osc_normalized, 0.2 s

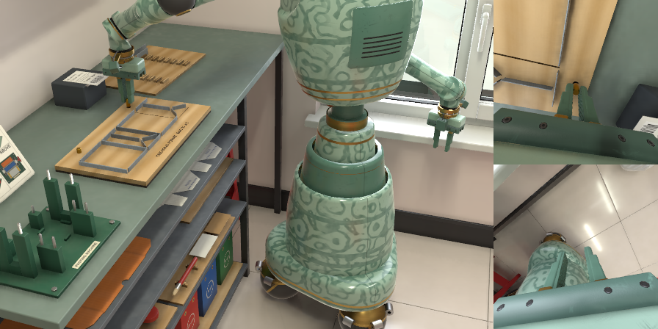R 3 -377 549, 1 1 -100, -87 -50 -1, 30. L 167 628 847, 1 0 -100, 65 76 1, 11. Base. Camera -1539 921 1652, 80 -31 -52, -37 -93 -2

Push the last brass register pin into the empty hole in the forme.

[0.000, 0.000, 0.000, 0.000, 0.000, 0.000, 0.45, 0.003, 0.001, -0.028, 0.000, 0.000, 0.000, 1.00, 0.000, 0.000, 0.000]
